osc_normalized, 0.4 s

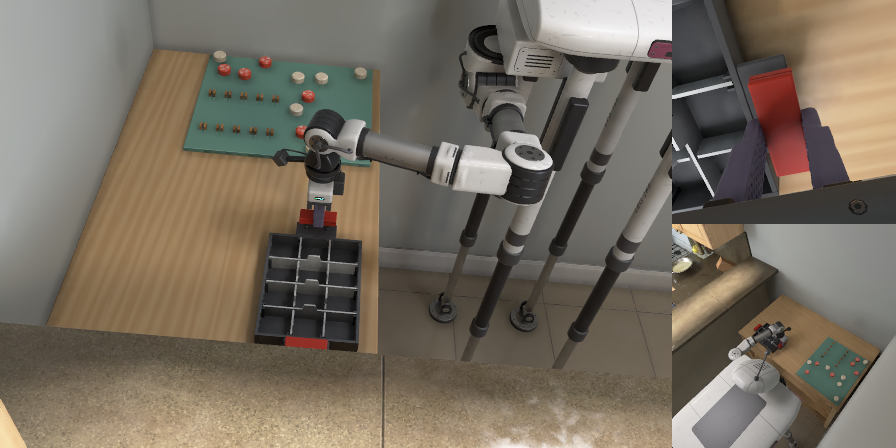R 587 284 72, -1 -1 -100, -2 -100 1, 27. Base. Camera 602 1287 1140, -4 -68 -74, -100 -3 8

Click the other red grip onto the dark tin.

[0.007, 0.012, -0.030, 0.000, 0.000, 0.000, 0.98, 0.000, 0.000, 0.000]
